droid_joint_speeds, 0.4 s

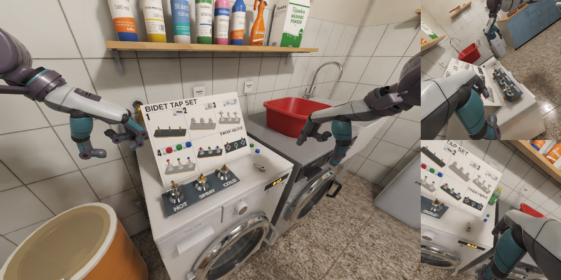R joints 148 89 -92 130 85 -74 33, 576 -386 161, -2 0 -100, 98 17 -2, 63, tips 22 2 153, 22 115 157, 8 55 93. L joints 150 67 -94 123 116 -64 -14, 581 180 199, 0 1 -100, -34 94 1, 28, tips 24 -24 133, 25 -92 135, 9 -54 93. Torso joints 291. Base. Head -8 31. Camera 264 -12 413, 85 -11 -52, -13 -99 0

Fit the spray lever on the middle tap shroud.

[-0.33, -0.63, -0.13, 0.08, -0.85, -0.61, 1.96, 0.63, 0.003, 0.034, -0.025, -0.001, -0.023, 0.000, 0.000, 0.000, 0.000, 0.00, 0.00, 0.00, 0.00, 0.00, 0.00, 0.00, 0.76, 0.000, 0.000, 0.000, 0.000, 0.000, 0.000, 0.000, 0.000, 0.000, 0.000, 0.000, 0.000, 0.000, 0.00, 0.00]
